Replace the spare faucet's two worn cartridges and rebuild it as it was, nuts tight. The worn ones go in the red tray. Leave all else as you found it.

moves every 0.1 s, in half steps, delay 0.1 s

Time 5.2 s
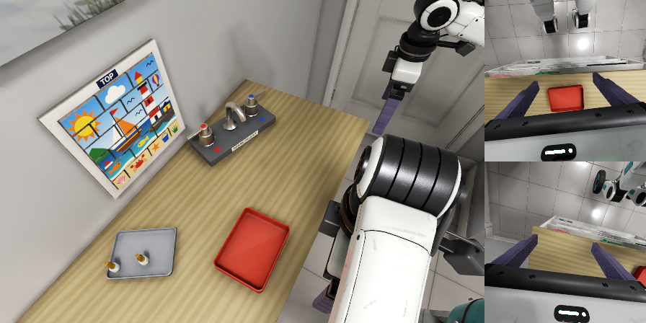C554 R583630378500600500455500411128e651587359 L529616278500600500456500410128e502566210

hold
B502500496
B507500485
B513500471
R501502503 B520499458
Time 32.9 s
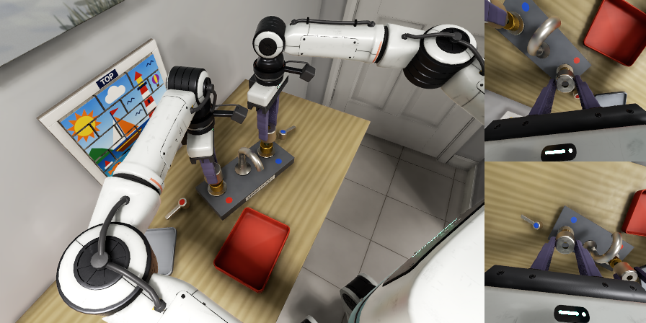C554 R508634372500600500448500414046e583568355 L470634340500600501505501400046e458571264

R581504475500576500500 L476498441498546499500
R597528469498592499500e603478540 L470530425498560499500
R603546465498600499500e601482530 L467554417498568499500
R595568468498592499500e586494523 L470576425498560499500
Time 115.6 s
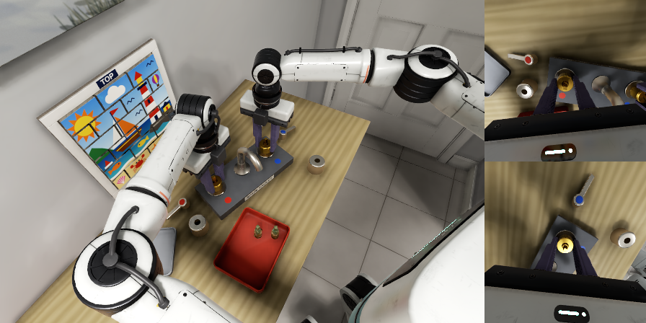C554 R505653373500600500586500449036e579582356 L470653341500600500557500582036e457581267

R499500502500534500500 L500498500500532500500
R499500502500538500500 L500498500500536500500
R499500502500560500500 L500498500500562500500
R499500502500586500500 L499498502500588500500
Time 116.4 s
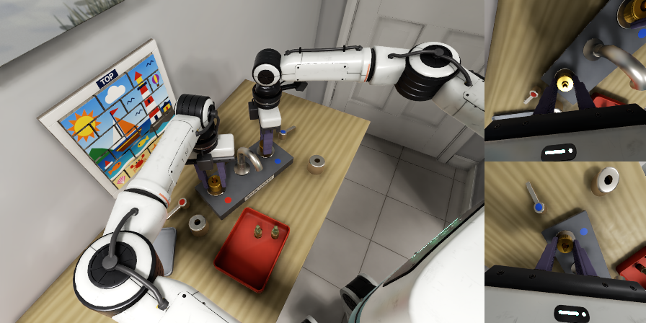C554 R505653372500600500493500400036e579581356 L470653341500600500599500486036e457582267

R499500502498600499500 L502498501500600500500
R499500502500602500500 L502498501499600502500
R499498502500602500500 L502498501499600502500
R499498502500600500500e495492496 L502498501500600500500
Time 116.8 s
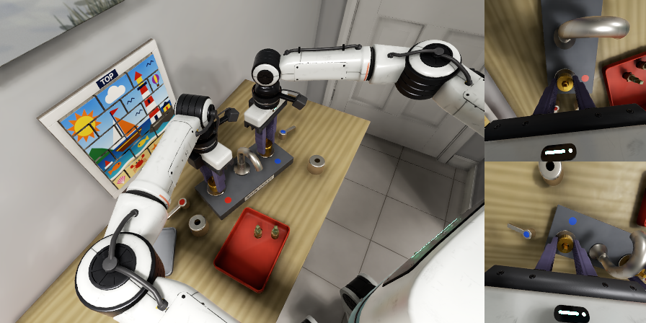C554 R505653372500600500426500433036e578580355 L469653341500600500562500422036e457584267

R499498502500600500500 L502498501500602500500
R499498502500600500500 L502498501500602500500
R501498503500600500500e497490497 L502498501500600500500
R501498503500594500500 L502498501500592500500
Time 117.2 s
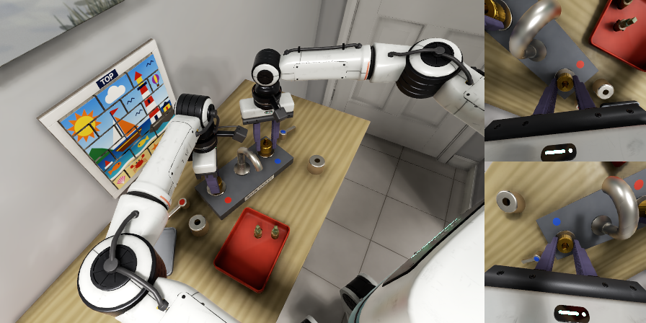C554 R505653372500600500400500503036e578578355 L469653341500600500490500400036e457585267

R501498503500558500500 L502498501500558500500
R501498503500520500500
hold
L502498501500500500500
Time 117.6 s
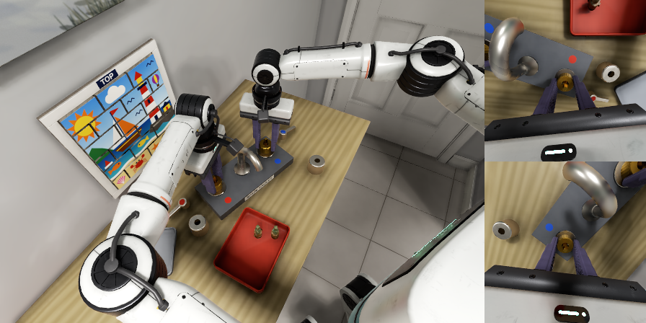C554 R505653372500600500404500529036e578577355 L469653341500600500465500406036e457585267

R501498503500504500500 L502498501500506500500
R501498503500526500500 L502498501500528500500e501490498
R501498503500550500500 L502498501500550500500
R501498503500562500500 L502498501500560500500
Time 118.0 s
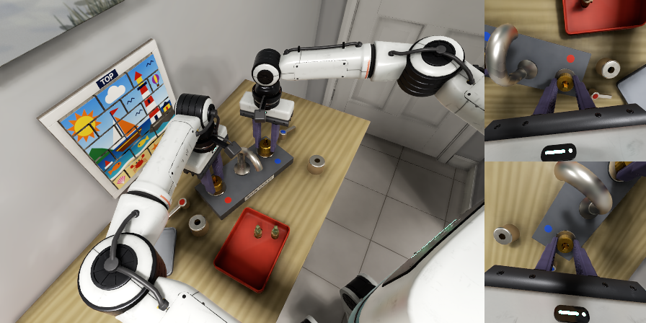C554 R505653372500600500412500547036e578577354 L469653341500600500447500415036e457584267

R501498503500564500500e497490497 L502498501500564500500
R501498503501564498500 L502498501500564500500
R501498503501564498500 L502498501500564500500
R501498503500564500500 L502498501500564500500
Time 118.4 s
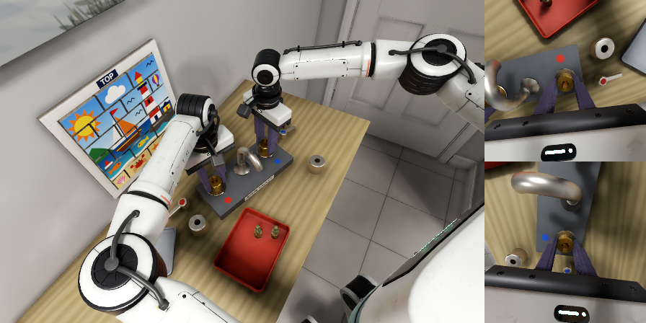C554 R505653372500600500444500583036e578576354 L469653341500600500413500450036e457585267

R501498503500564500500 L502498501500564500500
R501498503500564500500e495492496 L502498501500564500500
R501498503500562500500 L500498500500562500500
R501498503500542500500 L500498500500542500500
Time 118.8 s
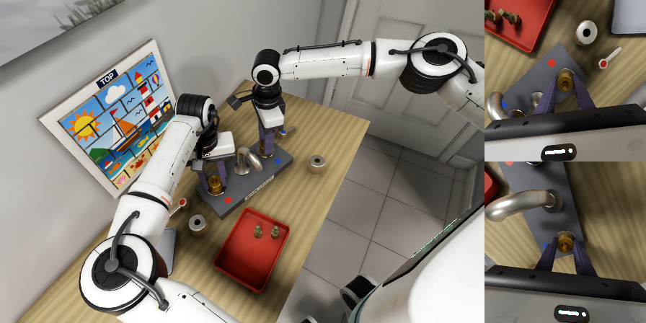C554 R505653372500600500485500599036e577575353 L469653342500600500400500492036e457585267

R499498502500520500500
hold
hold
R500500500500500500500 L500500500500500500500
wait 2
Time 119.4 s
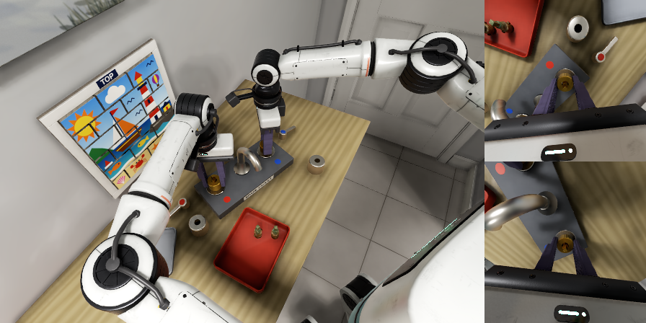C554 R505653372500600500490500599036e577575353 L469653342500600500400500497036e457585268

hold
R500500500500500500517 L501500498500500500517
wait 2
R501500498
hold
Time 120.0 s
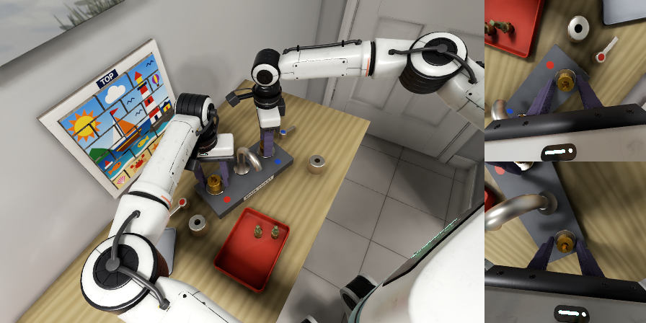C554 R505653372500600500490500599053e577575353 L469653342500600500400500497053e457585267

hold
R499494502500502500500 L500496500
R499480502500508500500 L501484498500504500500
R497462501 L503468497500508500500
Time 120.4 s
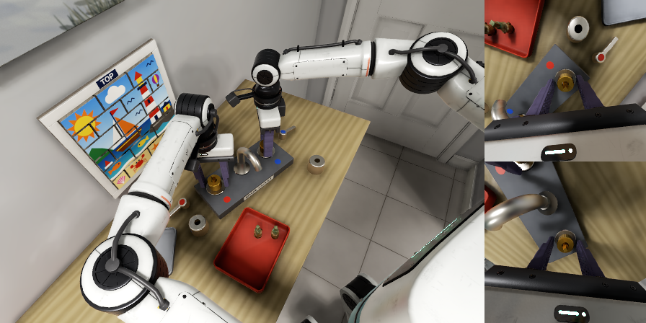C554 R505652373500600500491500600053e577574353 L469653342500600500400500498053e457585267

R500444500 L503452497
R508440497500494500512 L500444496500500500513
R525454494500482500500 L497448488500496500500
R548480486500464500500e557464525 L490466474500494500500
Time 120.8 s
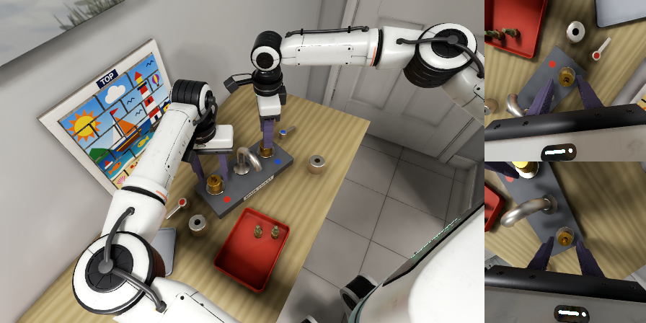C554 R507641372500600500489500599053e580568354 L469642341500600501400500500054e457580266

R572504477500446500500e581468539 L483492455500490500500
R589522472498434499500e592482544 L478516437498484499500
R597534469498428499500e596494541 L473534429498482499500
R595542470498430499500e588504533 L472544426498482499500
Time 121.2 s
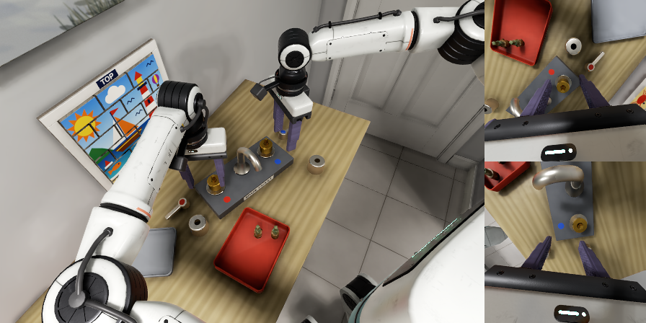C554 R523643367500600500449499586065e600563362 L465642330500600500400500491066e451581254

R582540473498440499500 L475544434500484500500
R567534477499452497500 L480536447500488500500
R544524485499468497500 L487526466498492499500
R526514492499482497500 L493516481498494499500
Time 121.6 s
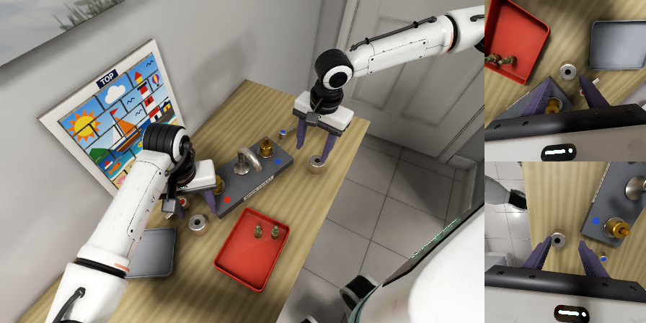C554 R540650361500600500418499557065e613565366 L460650316500600500402500480066e447585242

R511506496498492499500 L497506492
R503502499
hold
hold
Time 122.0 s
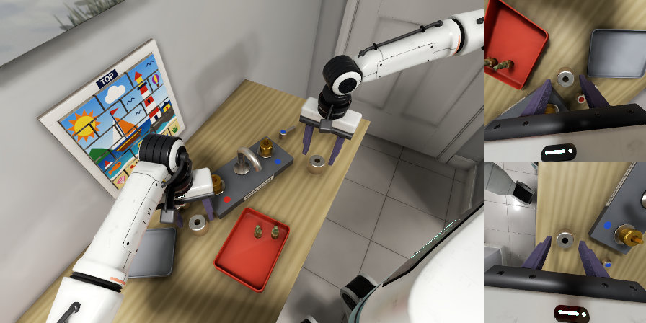C554 R542652361500600500415500552065e615566367 L459652315500600500402500478066e447586241

hold
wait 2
L501500503
hold
L500500500
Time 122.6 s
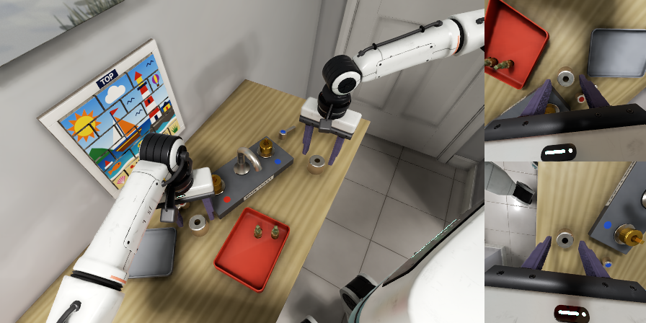C554 R542652361500600500415500553065e614566367 L460652315500600500402500478066e447586241

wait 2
R502514501 L498514499
R502530501 L498530499
R502538501 L498540499
R500538500502500501460 L500538500500500500460
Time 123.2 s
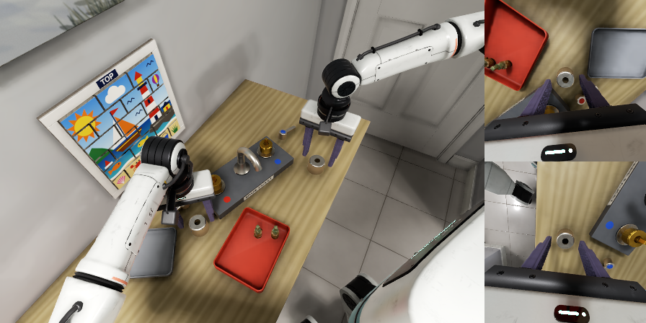C554 R542656361500600500415500553065e614569367 L459656315500600500402500478066e447588241

R501526498502500501460 L500524500502500501460
R501510498500500500460 L500510500500500500460
L500502500500500500500
hold
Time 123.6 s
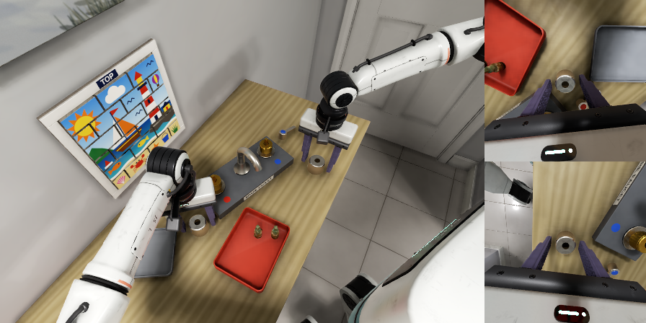C554 R542660361500600500415500553057e614570368 L459660315500600500402500478062e447589241

R500500500500500500460 L500498500500500500460
R500498500500500500490 L500498500500500500490
R500488500500500500490 L500490500500500500490
R499472502500498500490e500482496 L500476500500500500490
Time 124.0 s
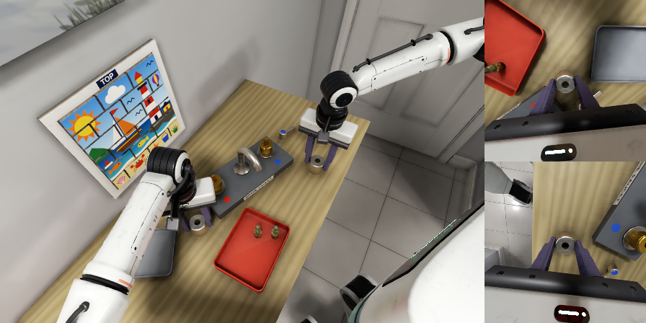C554 R542660361500600500415500553046e614570368 L459660315500600500402500478045e447589241

R487446505500490500500e495472491 L502454505500496500500
R473424507500480500500 L505432513500490500500
R449422516501462498500 L512424532500478500500
R423432525500444500500 L519424550500462500500e517460556
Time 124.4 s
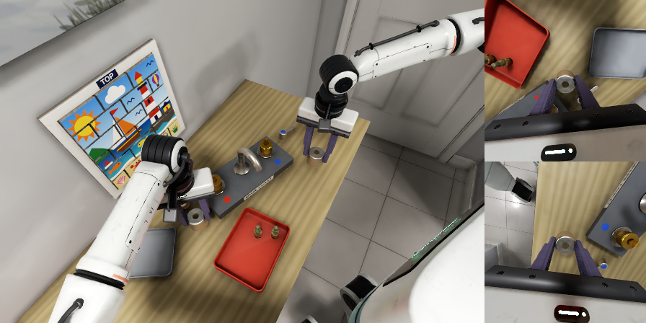C554 R538647362500600500409500542046e610565365 L460649317500600500404500473045e448584244

R405448530500432500500 L526438569499448502500e524460568
R398464531502426501500 L530452579499440502500
R404478529502430501500 L527468576500444500500
R415488528501438503500 L523478565503452499500
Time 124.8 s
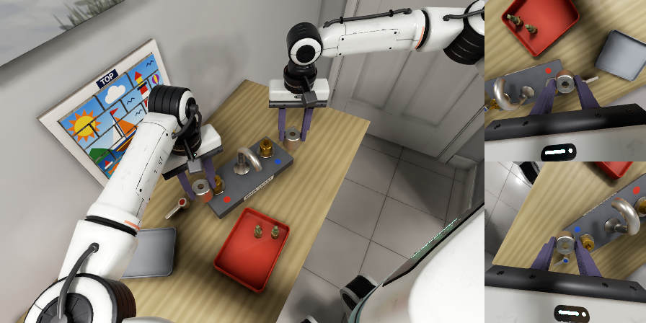C554 R517636369501600499400501492046e589568359 L466636332500600499422499437045e455577261

R438494521501454503500 L517492545502466501500
R461496513504470502500 L510502526502480501500
R481498507504486502500 L504506511502490501500
hold
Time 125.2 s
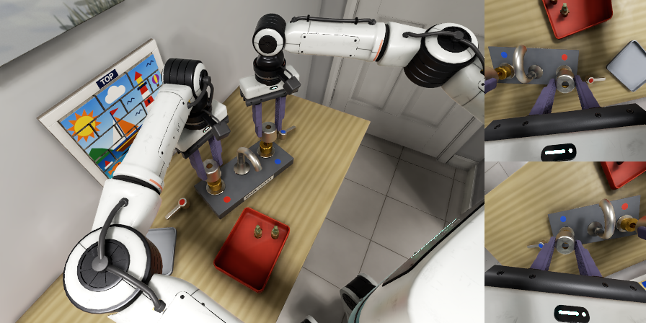C554 R506635372500600500407500462046e578572353 L469635341500600500438500421045e458576267

R499500502 L502500501
hold
L500500500
R502508501 L499508502
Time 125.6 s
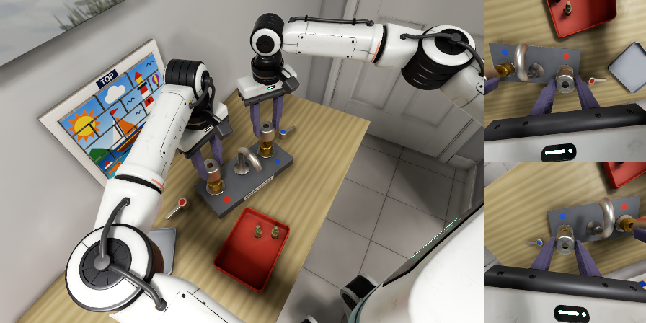C554 R505635373500600500408500462046e578572353 L470635341500600500439500421045e458576267

R502518501 L497516503
R502528501e502508505 L497526503
R502532501e505506504 L499532502
R500534500 L500534500
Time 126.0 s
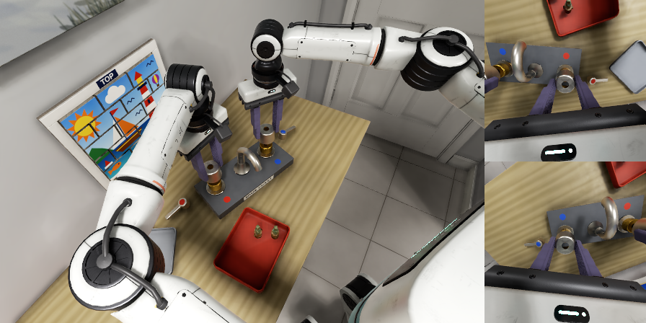C554 R505640373500600500408500462046e578573354 L469640342500600500439500421045e458579268

R500534500 L500534500
R500534500 L500534500
R500534500 L500534500
R500530500500498500500 L500530500
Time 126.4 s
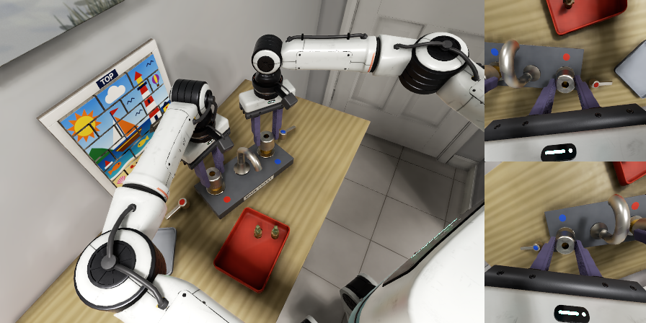C554 R505648373500600500407500462046e579577355 L469647342500600500439500421045e457582268

R500524500500498500516 L500526500500500500517
R500516500 L500514500
hold
L500500500
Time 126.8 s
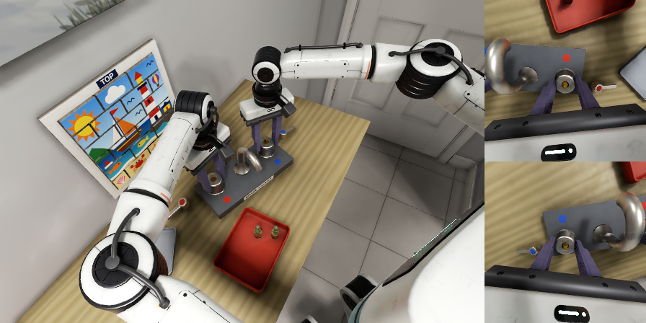C554 R505652373500600500408500461046e579579355 L469652342500600500439500421060e457584268

hold
hold
R500498500
R500488500 L500492500
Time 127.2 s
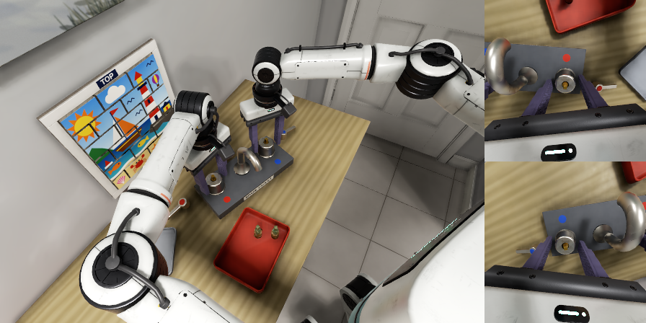C554 R505652373500600500408500461062e579579355 L469652342500600500439500421062e457584268

R500472500500500500482 L500480500
R500450500 L500460500
R502436501500496500500 L500444500500500500482
R507444508499474502500e510468498 L495446498501490498500
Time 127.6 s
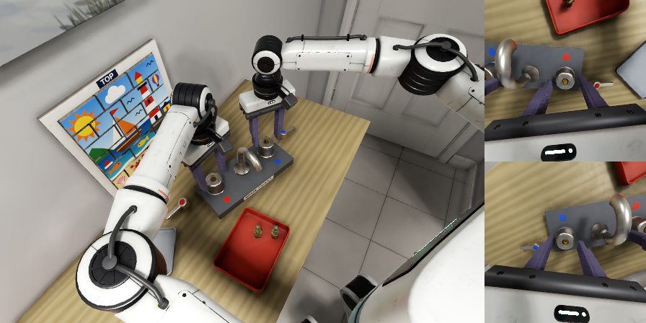C554 R506642373500600500408500460044e579575355 L469644342500600500439500421062e458581268

R513462519496450505500 L488462492502476496500
R520488529494424508500 L477484488503456493500
R526512536495404511500 L465504484506438492500
R527526538498394514500 L457522479505422489500e477510454
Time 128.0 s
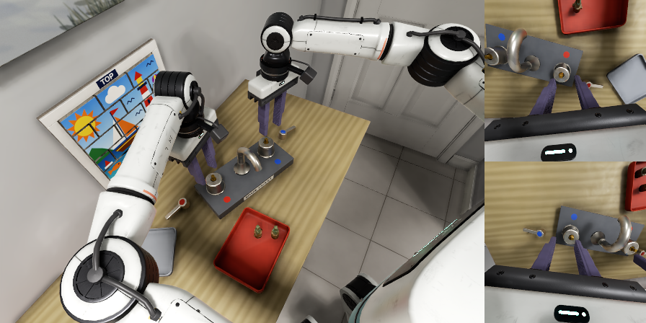C554 R510639379495600495442493419044e585575359 L464639339504600504467505406044e455580262

R527532538499392517500e542526530 L452536474503412484500e478516451
R529536539503392519500e541526527 L452542476502410481500
R529540539504392520500e536532523 L452546476502412481500
R524540535504402520500 L457540479499424482500
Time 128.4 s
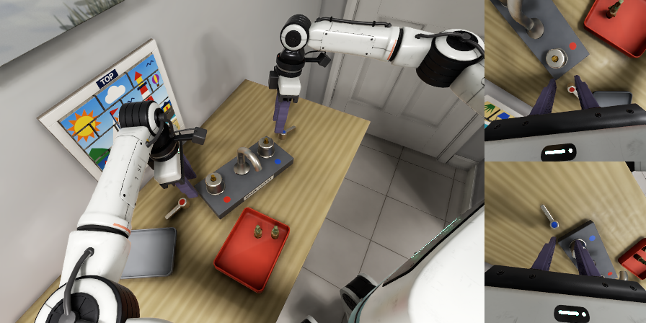C554 R516646387487599489522492403044e594581364 L453648334513599511534506406044e450584252

R521536531505414518500 L466534483498438486500
R516530523507438514500 L478522490498456490500
R510524513505466509500 L486514492499474493500
R502514505502484505500 L494506495500488496500
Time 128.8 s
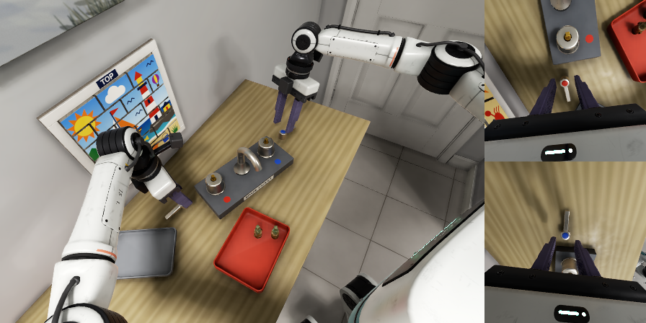C554 R520653392483597485564500423044e597587367 L448654331517597514565500424044e448587247

R501506503 L496502498500496500500
hold
hold
R498518499 L499518502
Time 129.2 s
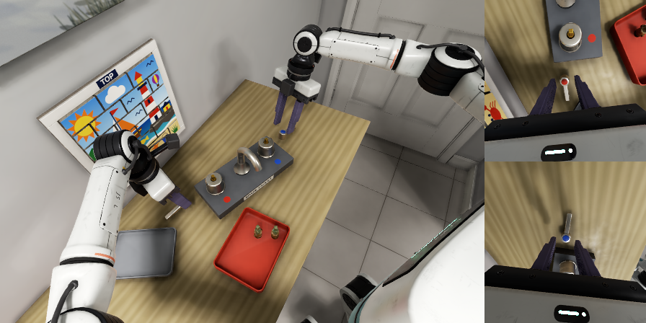C554 R520654392482597485566500425044e598588367 L447654331517597515566500425044e448588247

R496536498 L498536504
R498544499499500497500 L499544502
R500538500501500498460 L499540502500502500460
R501522498500500500460 L500524500500502500460
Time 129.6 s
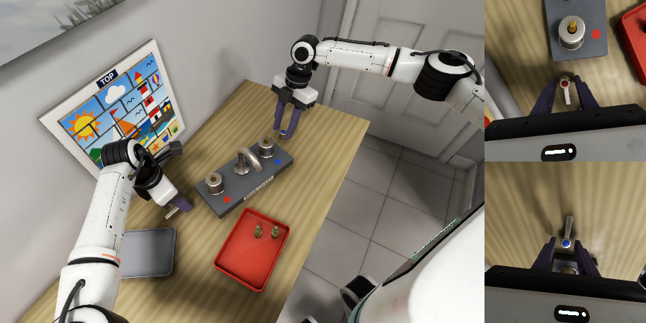C554 R519662392484597485566500425044e597592366 L447662332517598514566500425044e448591248

R500506500500500500460 L502506501500500500460
hold
R500500500500500500464 L500500500500500500466
R500500500
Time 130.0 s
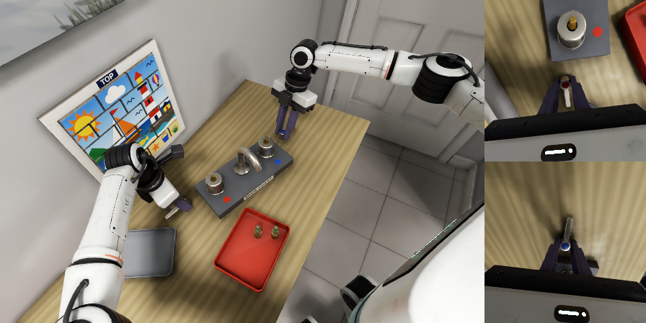C554 R520663392484597485566500425025e596593366 L447663332517597514566500424025e449591248

R500498500e502490501 L500498500
R500486500 L500486500
R498466499 L502466501
R493440490503500499500 L509438504499500502500
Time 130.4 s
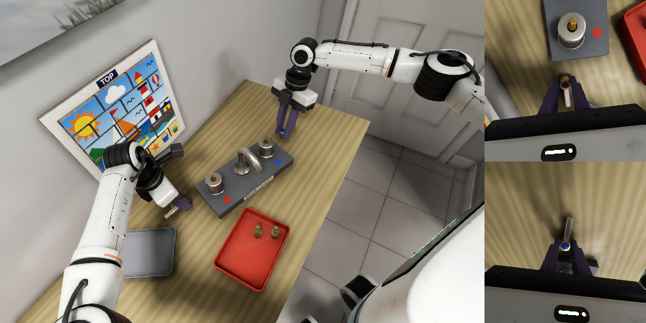C554 R519660392483597485566500425025e597590366 L447660332517598514566500424025e448590248

R487418479504500495500 L522418510496500505500e506456516
R472416459509502489500 L545418522491502511500
R458430442514502484500 L565430531486502516500
R453454433514502482500 L574452535486502516500
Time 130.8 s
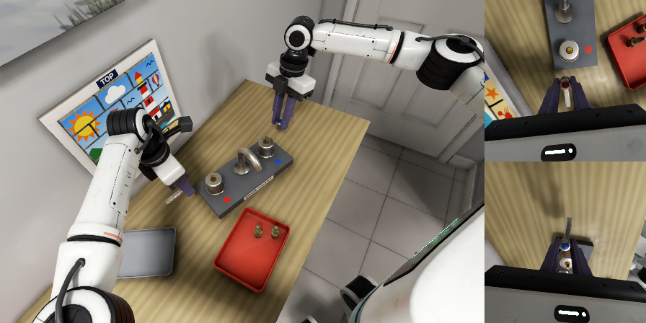C554 R513643384490599492565500424025e590580363 L457643336509599508565500424025e452581256

R456472436514502484500 L570470536486502516500
R467486452509502489500 L552486526488502512500
R480494471505502494500 L532494517493500506500
R490498487502500496500 L516498509499500502500
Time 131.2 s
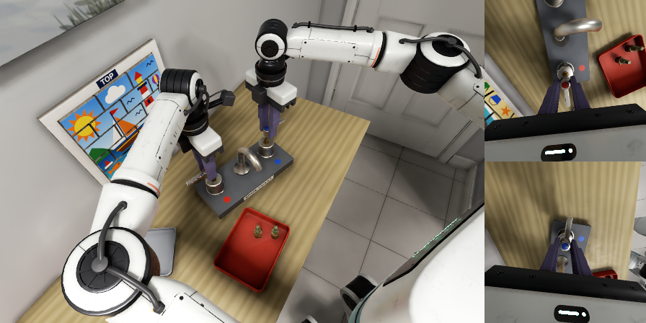C554 R506639373500600499564500423025e579576355 L469639342500600500564500423025e458576268

hold
hold
hold
R500510500 L500510500500498500500
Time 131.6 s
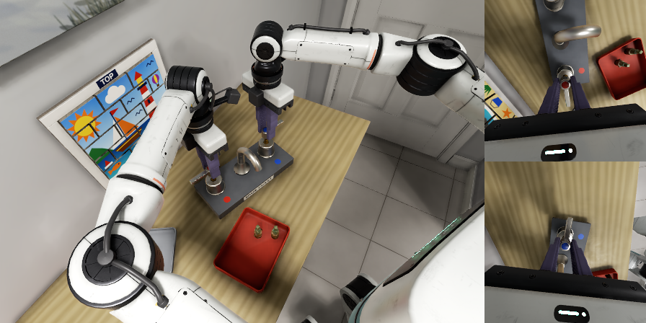C554 R506639373500600500564499424025e578576354 L469639342500600500564500423025e459576268

R500520500 L501520498
R500526500 L499526497500498500500
R500526500 L498526499
R500530500e505506502 L500530500
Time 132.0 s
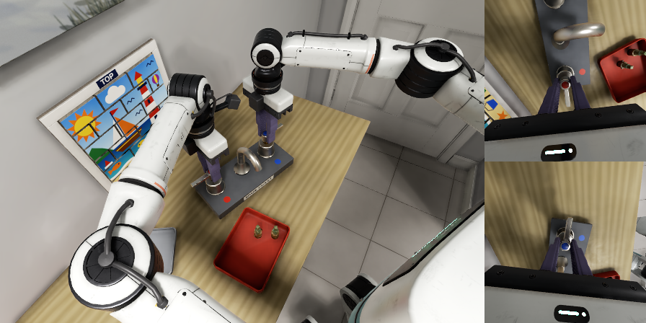C554 R506644373500600499564499423025e578579355 L469644342500600500565500424025e458578267

R500534500 L500534500
R500534500 L500536500
R500540500 L500538500
R500542500 L500540500
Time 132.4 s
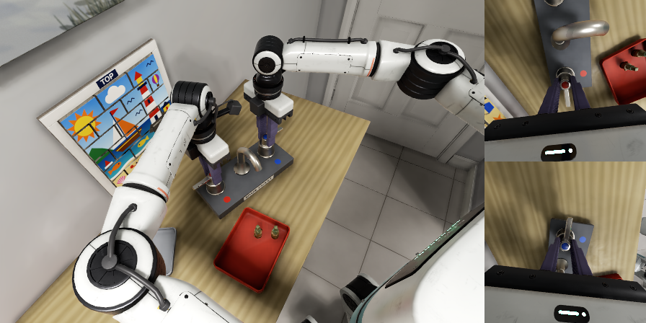C554 R506646373499600501564501423025e579579355 L469646342499600502565502424025e458580268

hold
hold
R500548500 L498546499
R500552500 L498550499
L498552499
